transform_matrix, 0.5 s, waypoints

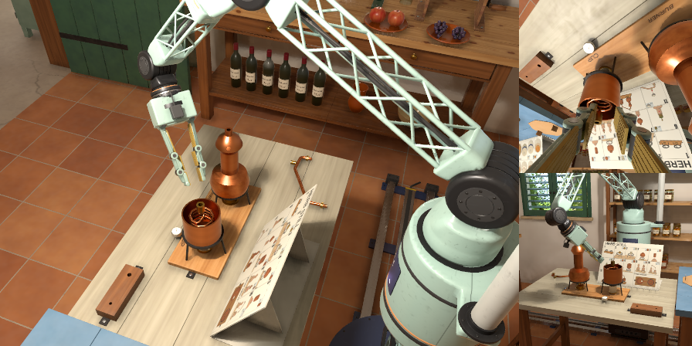R 756 -53 249, -49 46 -74, -68 -73 -1, 35. Camera 281 789 1195, 22 -68 -70, -94 -33 3
matrix: 0.543 -0.680 -0.493 0.756 -0.497 -0.733 0.464 -0.053 -0.677 -0.007 -0.736 0.249; gripper: 0.035

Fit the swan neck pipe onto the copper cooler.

matrix: 0.575 -0.683 -0.449 0.797 -0.527 -0.730 0.435 -0.198 -0.625 -0.013 -0.780 0.225
